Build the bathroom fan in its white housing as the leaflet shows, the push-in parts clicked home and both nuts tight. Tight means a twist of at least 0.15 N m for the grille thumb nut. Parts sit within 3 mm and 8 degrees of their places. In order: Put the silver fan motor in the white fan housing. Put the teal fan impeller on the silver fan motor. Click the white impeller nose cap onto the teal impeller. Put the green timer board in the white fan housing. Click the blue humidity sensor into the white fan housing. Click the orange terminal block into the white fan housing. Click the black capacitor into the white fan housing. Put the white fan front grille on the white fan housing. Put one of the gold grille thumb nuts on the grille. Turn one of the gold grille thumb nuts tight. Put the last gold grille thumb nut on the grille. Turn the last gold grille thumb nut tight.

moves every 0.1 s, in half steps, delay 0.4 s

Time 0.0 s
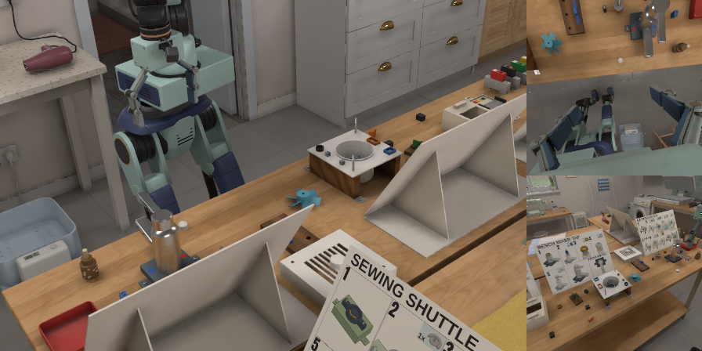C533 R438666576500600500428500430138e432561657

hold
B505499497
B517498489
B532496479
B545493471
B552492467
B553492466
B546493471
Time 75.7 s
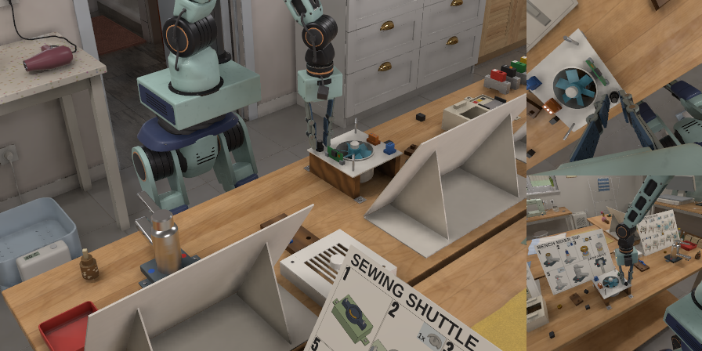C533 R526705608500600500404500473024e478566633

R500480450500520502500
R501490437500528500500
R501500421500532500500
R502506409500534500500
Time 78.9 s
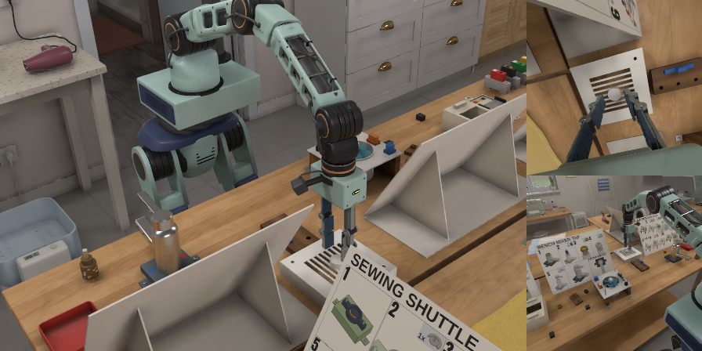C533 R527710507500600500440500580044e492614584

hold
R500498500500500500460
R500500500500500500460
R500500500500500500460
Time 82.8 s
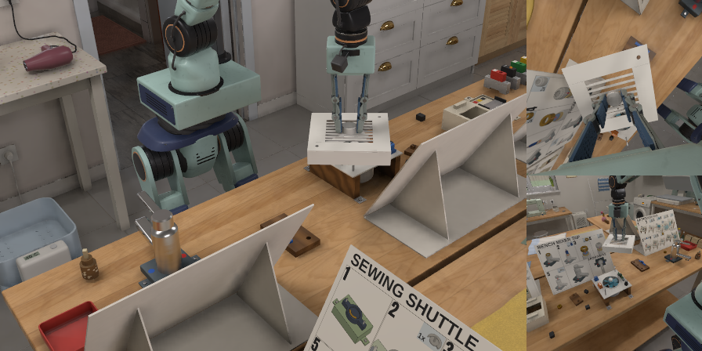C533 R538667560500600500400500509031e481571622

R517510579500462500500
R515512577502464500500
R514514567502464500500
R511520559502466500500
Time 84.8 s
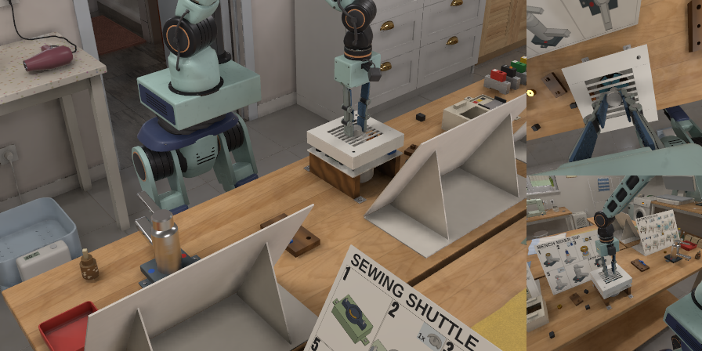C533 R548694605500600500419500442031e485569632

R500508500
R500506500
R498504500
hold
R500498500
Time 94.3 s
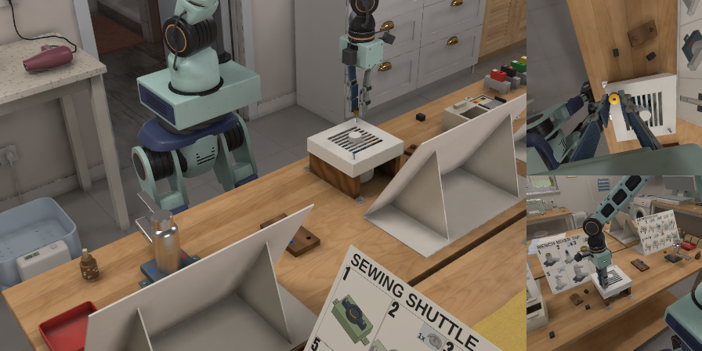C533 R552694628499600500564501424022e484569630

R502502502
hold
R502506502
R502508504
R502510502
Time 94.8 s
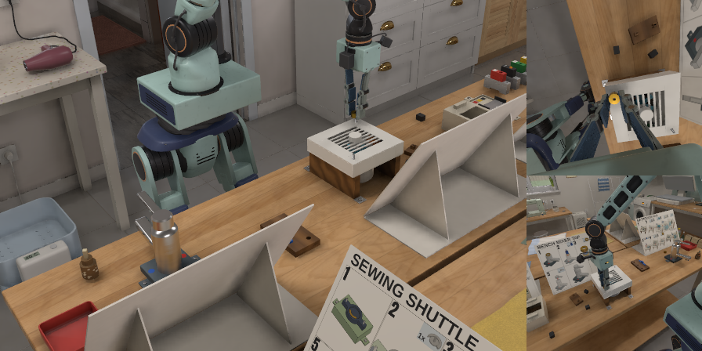C533 R551695628499600500564500423022e484569630

R500508500
hold
hold
R500500500
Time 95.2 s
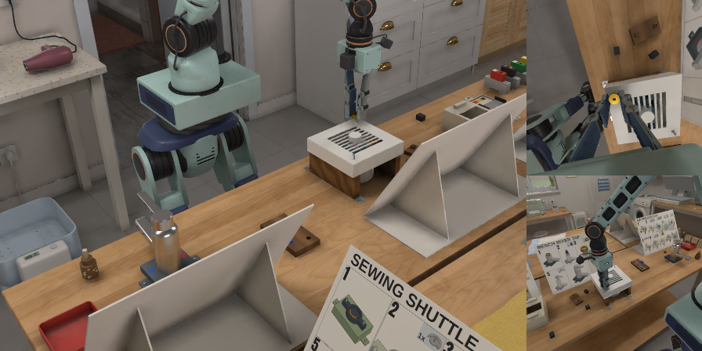C533 R551696628499600500564501423022e485570629

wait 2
R500506500
R500512500500508500500
R500510500500544500500
R500504500500584498500
R500504500500604500500
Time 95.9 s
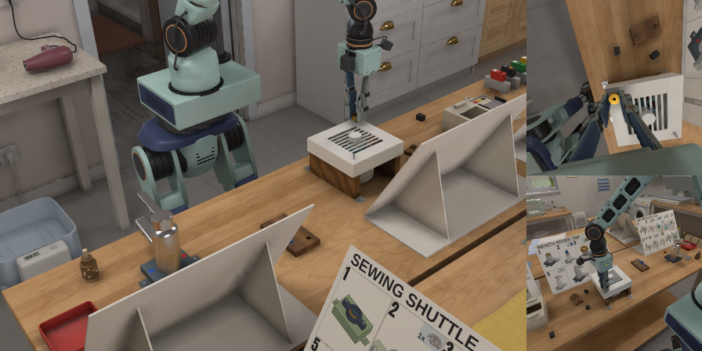C533 R551697628499600500564500423022e485570629

R500504500498608500500
R500504500498608500500
R500504500500608500500
R500504500498608500500
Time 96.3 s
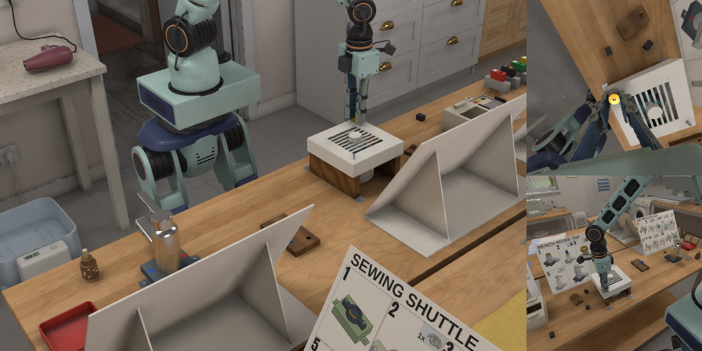C533 R551699628499600500536500407022e486570631

R500504500498608500500
R500504500500608500500
R500504500500610500500
R500504500498610500500
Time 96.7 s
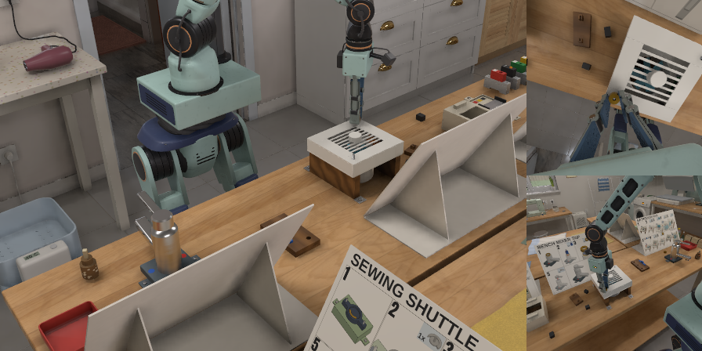C533 R551699628500600500458500409022e487569637

R500504500498608500500
R500504500498610500500
R500504500500608502500
R500504500500608500500
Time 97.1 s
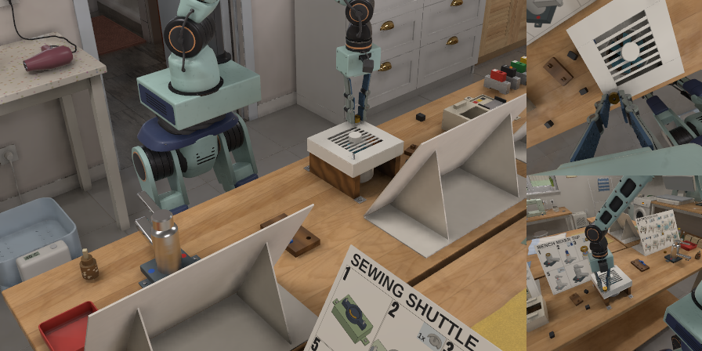C533 R551699628500600500405500469021e489569642

R500504500498608500500
R500504500498608502500
R500504500498602502500
R500504500498564500500
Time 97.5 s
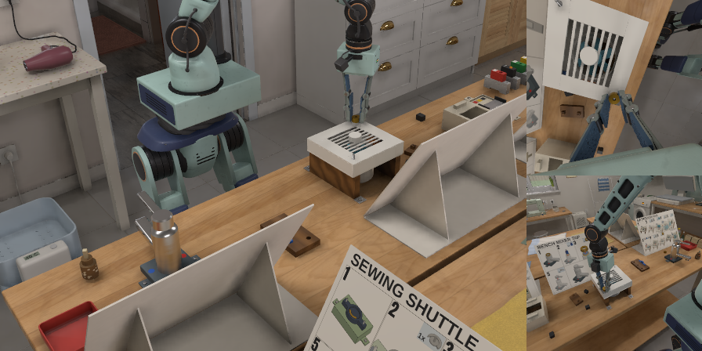C533 R551699628500600500412500547022e490569647

R500504500500516500511
R500504500500460500500
R500502500500414500500
R500498500500398500500
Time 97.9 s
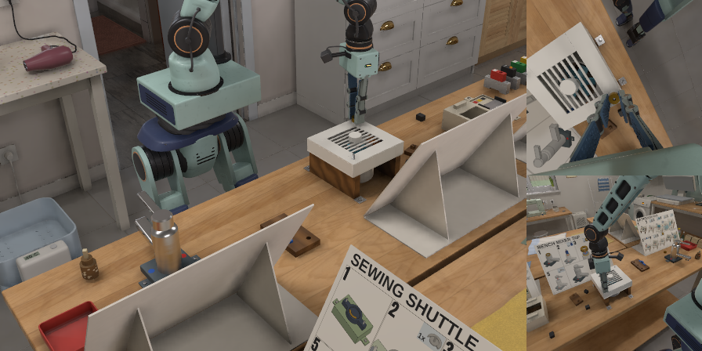C533 R551699628499600500472500596022e492570652

R502498500500394500500
R502500500502392500500
R500500500502392500500
R500500500502392500500
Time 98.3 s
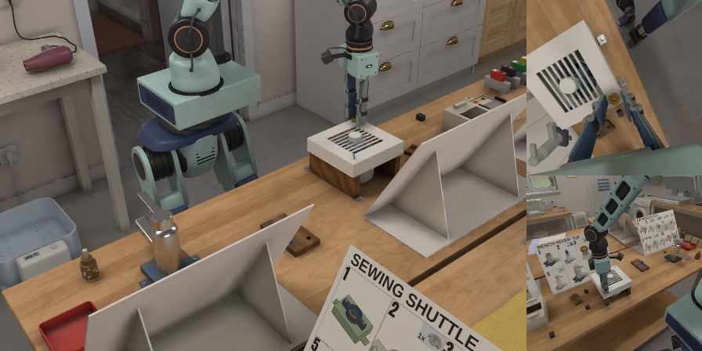C533 R551699628499600500450500587033e491570651

R500500500500394500500
R500500500500392500500
R500500500502394500500
R500500500502394500500
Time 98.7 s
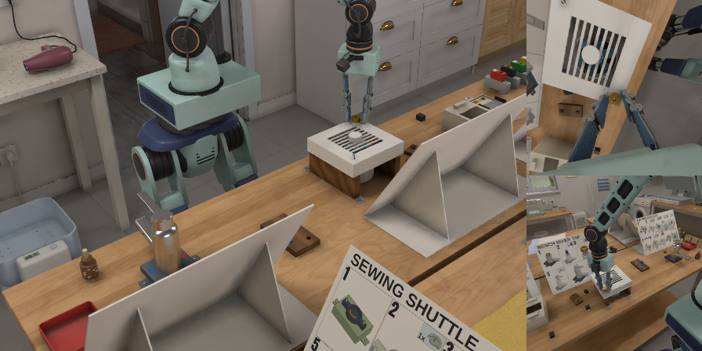C533 R551699628499600500403499524033e490569646

R500500500500396500500
R500500500500394500500
R500500500502392500500
R500500500502396500500
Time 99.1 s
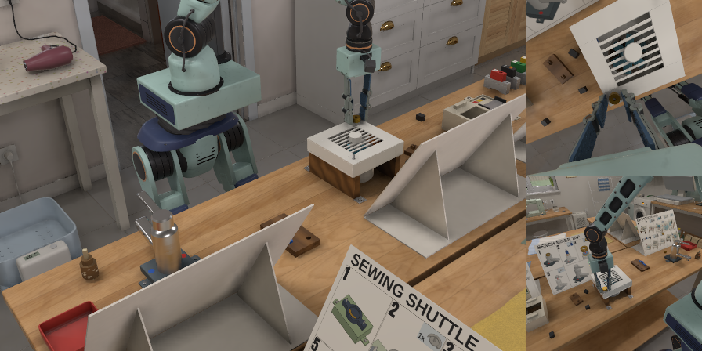C533 R551699628499600500416499446033e489569641

R500500500500394500500e494506466
R500500500500394500500
R500500498500392500500
R500500500500394500500
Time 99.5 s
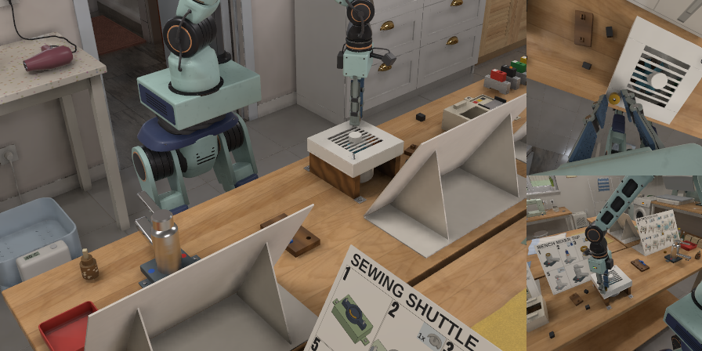C533 R551699628500600500480500402033e487570635

R500502502500404500468
R500502500500438500500
hold
R500502500
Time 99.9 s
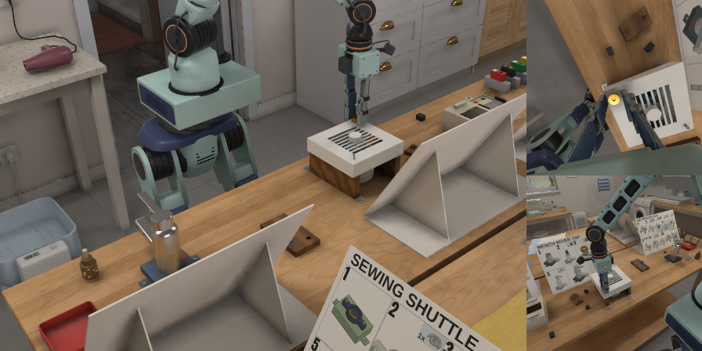C533 R551699628500600500558500418033e486571629

hold
R500502500500500500500
hold
hold
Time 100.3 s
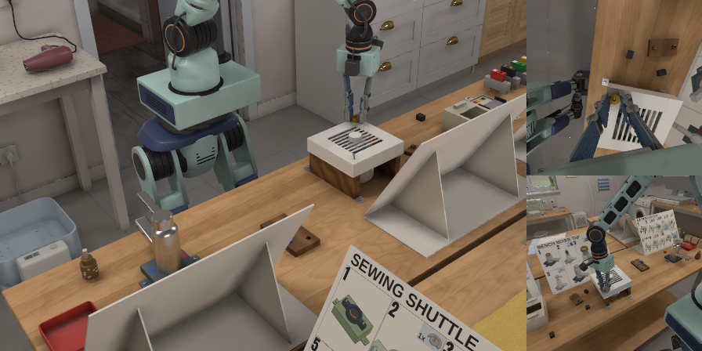C533 R551699628500600499589500453023e485572625

hold
R500502500500544500500
R500502500500590500500
R500502500500606500500
R500502500500606500500
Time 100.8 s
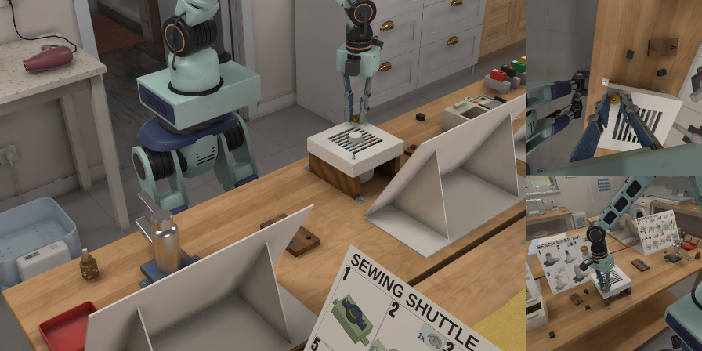C533 R551699628500600500589500453022e485572625

R500502500500606500500
R500502500500604500500
R500502500498606500500
R500502500498606500500
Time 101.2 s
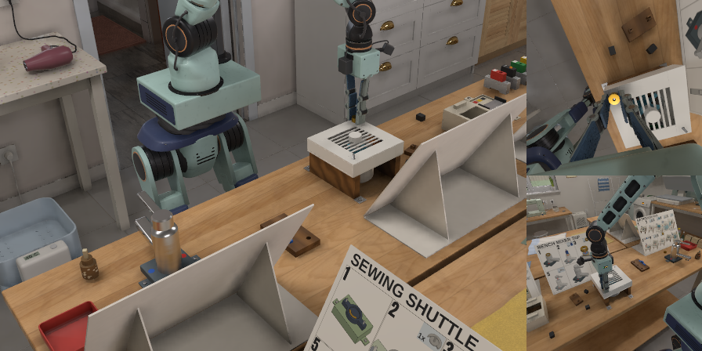C533 R551699628500600500544500410022e486571629

R500502500500604500500
R500502500500604500500
R500502500498604500500
R500502500498606502500
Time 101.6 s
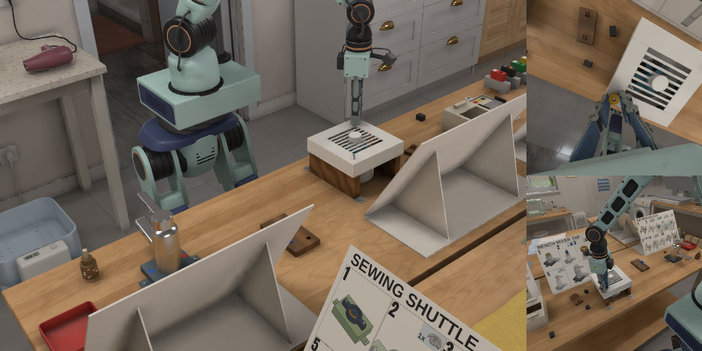C533 R551699628500600500467500406022e487570635

R500502500498604502500
R500502500498604500500
R500502500498606500500
R500502500500604500500
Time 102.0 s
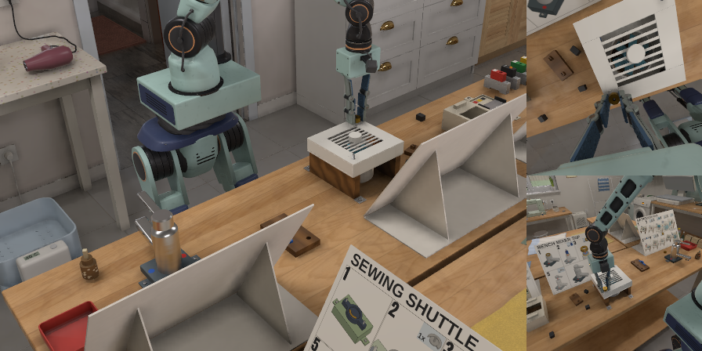C533 R551699628500600500409500458022e489569640

R500502500500604500500
R500502500498606500500
R500502500498606500500
R500502500498598500500
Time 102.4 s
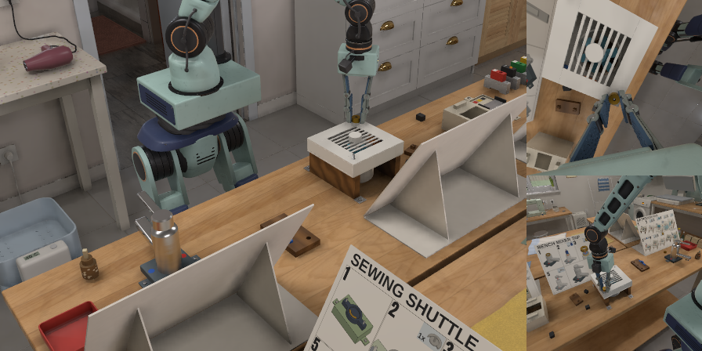C533 R551699628500600500407500536022e490569646

R500502500500560500500
R500502500500514500510
R500502500500458500500
R500502500500414500500
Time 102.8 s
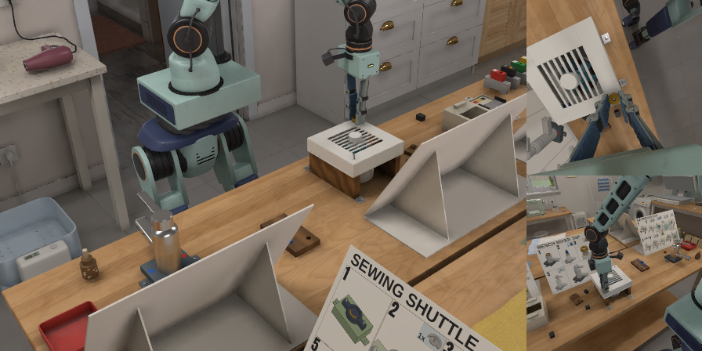C533 R551699628500600500460500591022e491570651

R500502500500394500500
R500502500500390500500
R500500500500388500500
R500500500502390500500
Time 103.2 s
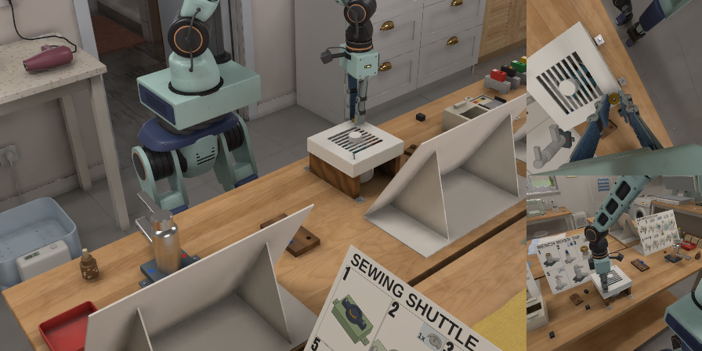C533 R551699628500600500456500590022e492570652

R500500500502392502500
R500500500500394500500
R502500500500394500500
R500500500502394500500
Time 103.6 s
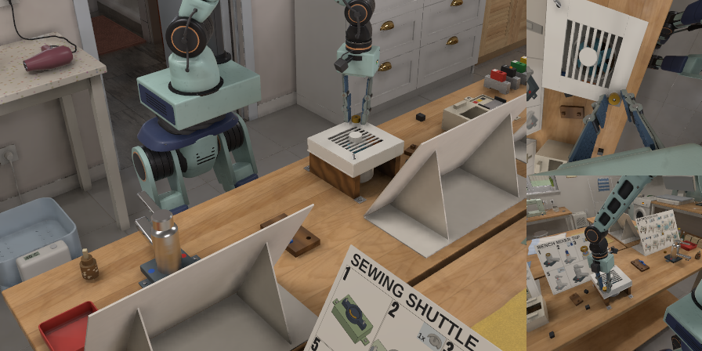C533 R551699628500600500404500529032e490569647

R500500500502392500500
R500500500500392500500
R500500500500392500500
R500500500502394500500
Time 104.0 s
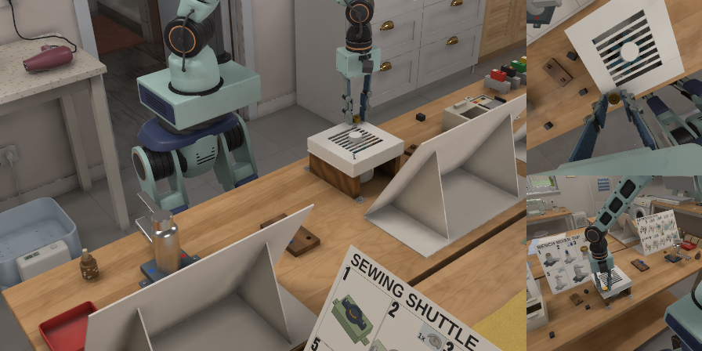C533 R551699628499600499413499451032e489569641

R500500500502394500500
R502500500500394500500
R502500500500392500500
R500500500500394500500
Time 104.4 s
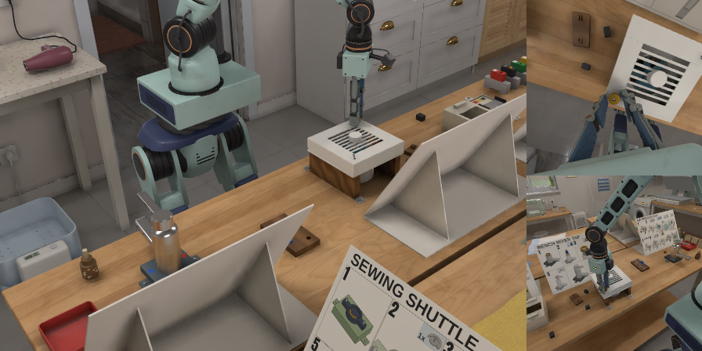C533 R551699628500600500476500403032e488570636

R500500500500394500500
R500500500500402500500
R500500500500438500500
R500500500500478500500
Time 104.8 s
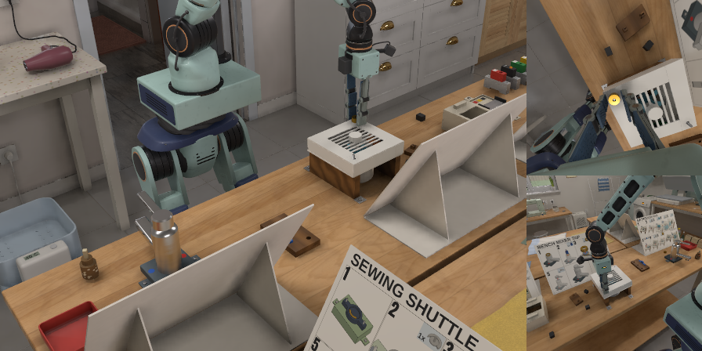C533 R551699628500600500554500416032e487570630

hold
R500500500500500500468
hold
hold
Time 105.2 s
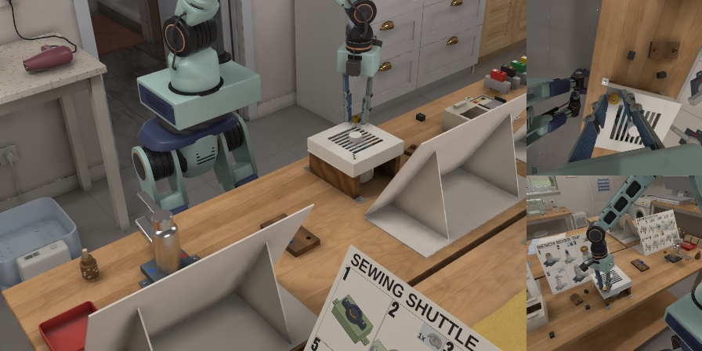C533 R551699628500600499591500459032e485572625

hold
hold
hold
hold
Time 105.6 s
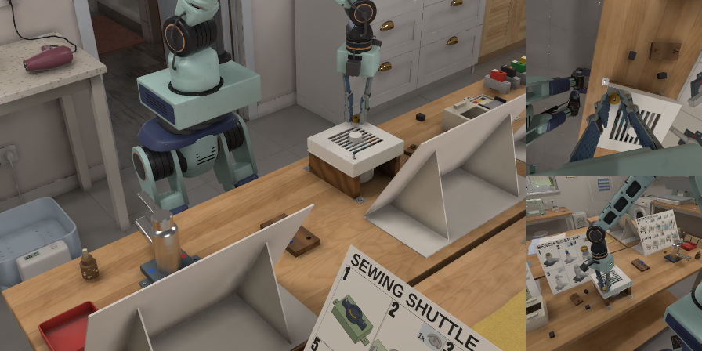C533 R551699628499600499591500459023e485572625

hold
R500500500500546500500
R500500500500590500500
R500500500500606500500
R502500500500606500500
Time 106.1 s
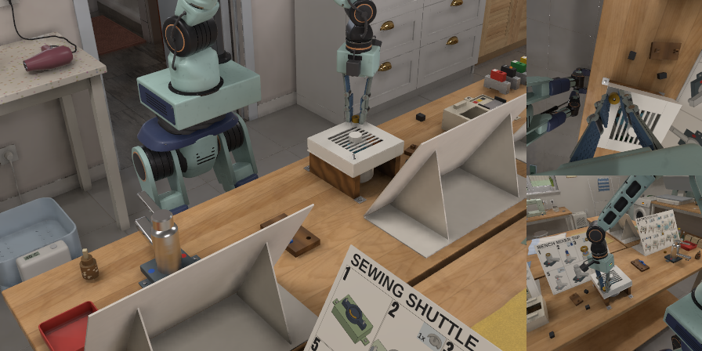C533 R551699628499600499591500459022e485572625

R502500500500606500500
R502500500498606500500
R502500500498608500500
R502500500498608500500
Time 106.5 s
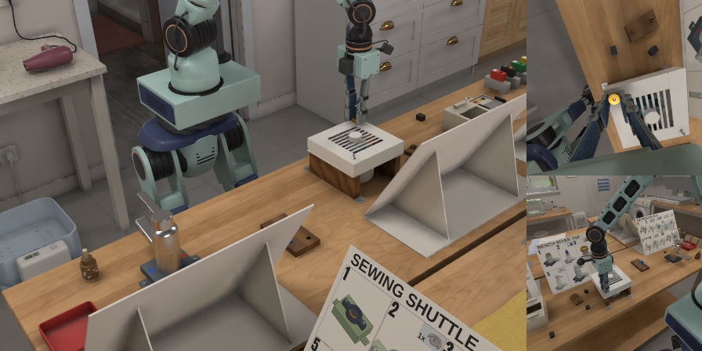C533 R551699628499600500548500412022e486571629

R500500500498606500500
R500500500498608500500
R500500500498608500500
R500500500498606500500
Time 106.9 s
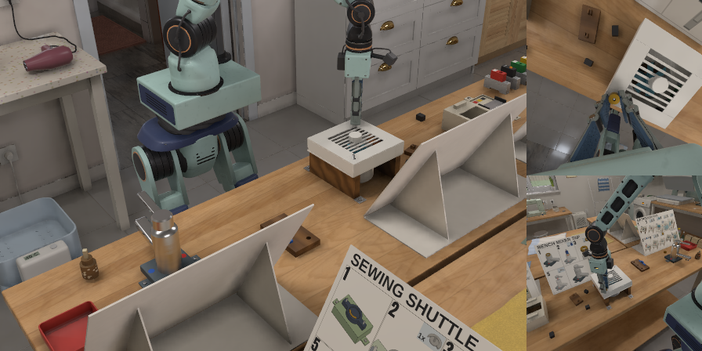C533 R551699628499600500470500404022e488570635

R500500500498606500500
R500500500498606502500
R500500498498608502500
R500500498498608502500
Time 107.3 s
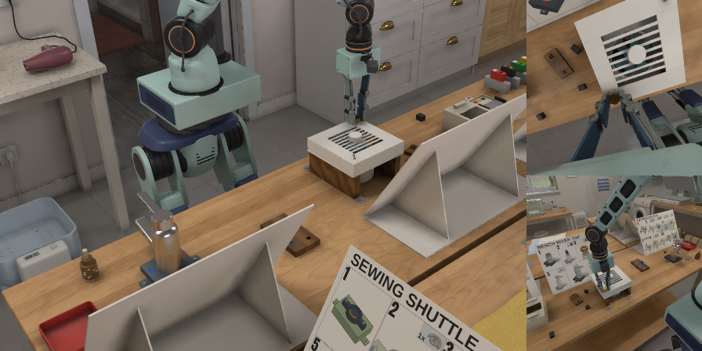C533 R551699628500600501410500456022e489569640

R500500498498606500500
R500500498498608500500
R500500498498606500500
R500500500498602500500
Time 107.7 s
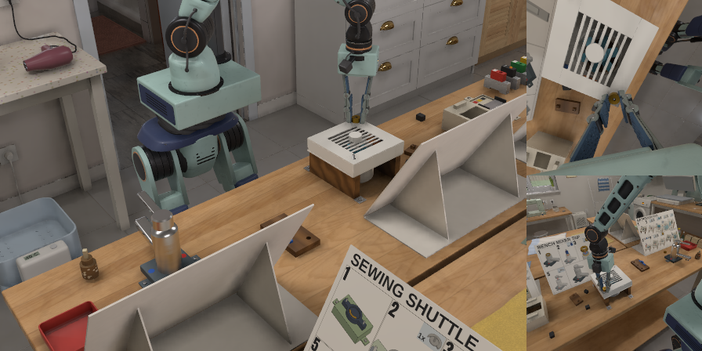C533 R551699628500600500406500534022e490569646

R500500500498562500500
R500500500498514500510
R500500500500458500500
R500500500500414500500
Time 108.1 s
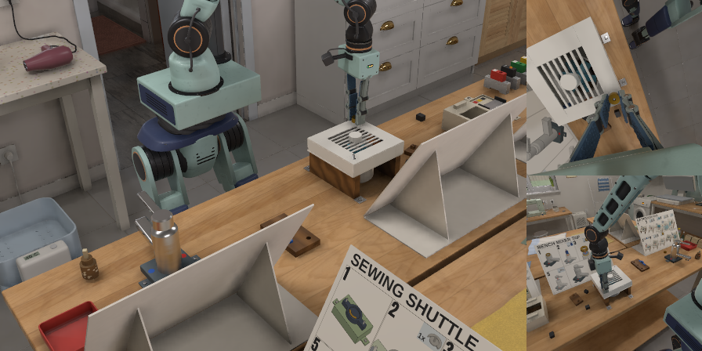C533 R551699628500600500460500592022e491570651

R500500500500394500500
R500500500500390500500
R500500500500392500500
R500500500502392502500
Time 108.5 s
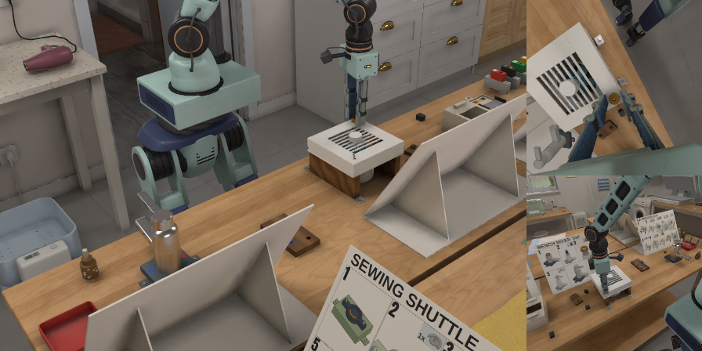C533 R551699628500600500457500590032e492570652

R500500500502392502500
R500500500502394500500
R500500500500394500500
R500500500500392500500
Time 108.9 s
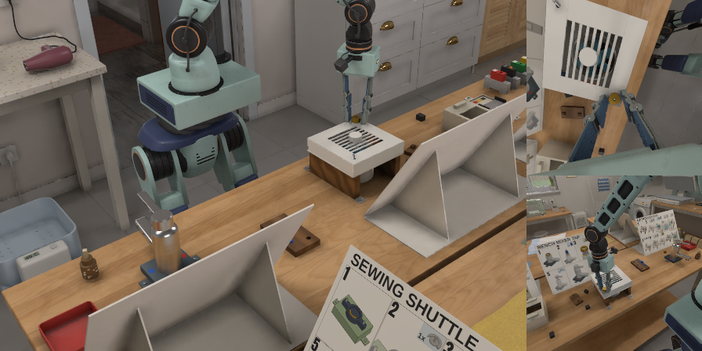C533 R551699628500600499404500529032e490569647

R500500500502392500500
R500500500502394500500
R500500500502396500500
R500500500500396500500
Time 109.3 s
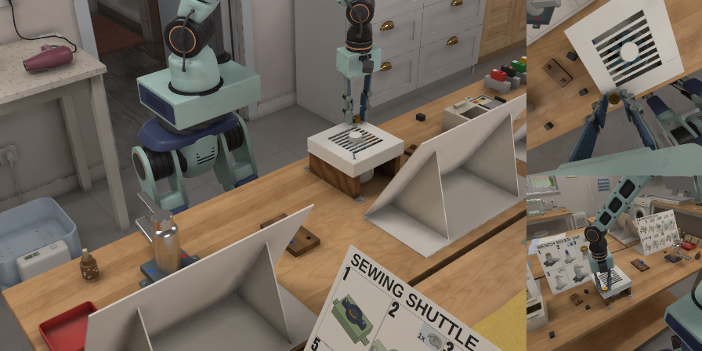C533 R551699628499600499413499451032e489569642

R500500500500394500500
R500500500500392500500
R500500500502392500500
R500500500502392500500e494508462
